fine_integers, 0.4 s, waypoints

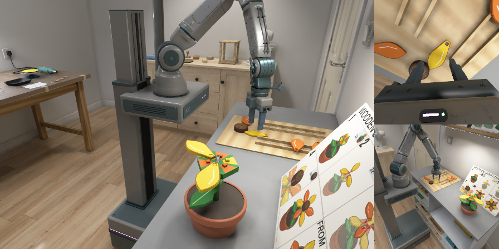R 450 -28 55, 0 1 -100, 65 -76 -1, 57. Base. Camera 554 -963 460, -36 84 -41, 92 40 0
44968,-2779,5488,-29410,-10773,-50,5735,0,0,0

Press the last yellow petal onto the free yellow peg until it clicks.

44590,-2718,5514,-30739,-6035,-48,6035,0,0,-2
